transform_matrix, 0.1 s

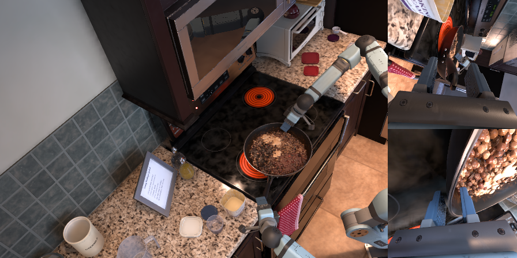R 486 -513 44, 54 4 -84, 50 79 36, 27. L 702 -60 120, 5 -95 -31, -5 -31 95, 50. Camera 792 646 1450, 8 -66 -74, -98 8 -18
right matrix: -0.677 0.496 0.544 0.486 0.613 0.789 0.044 -0.513 -0.408 0.363 -0.838 0.044; gripper: 0.027
left matrix: 0.997 -0.052 0.052 0.702 0.033 -0.309 -0.950 -0.060 0.065 0.950 -0.306 0.120; gripper: 0.050

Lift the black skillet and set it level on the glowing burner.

right matrix: -0.677 0.495 0.544 0.486 0.612 0.790 0.043 -0.513 -0.408 0.363 -0.838 0.045; gripper: 0.000
left matrix: 0.997 -0.052 0.053 0.701 0.034 -0.309 -0.951 -0.060 0.066 0.950 -0.306 0.120; gripper: 0.010
